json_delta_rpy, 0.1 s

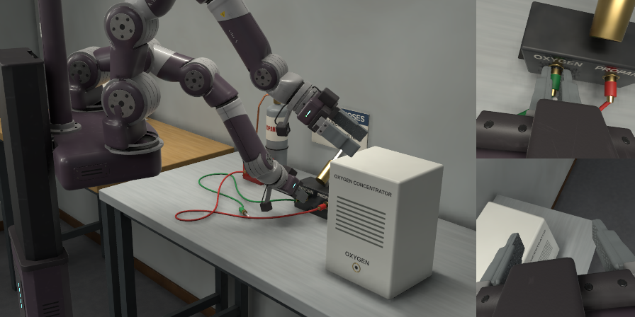R 419 -514 369, 58 -58 -57, -71 -70 -1, 94. L 576 -64 56, 74 23 -63, 28 -96 -3, 14. Base. Camera -327 -1491 742, 42 85 -32, 90 -44 0

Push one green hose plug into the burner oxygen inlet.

{"left": {"position": {"x": 0.6, "y": 0.1, "z": -0.4}, "grip": 0.00}}
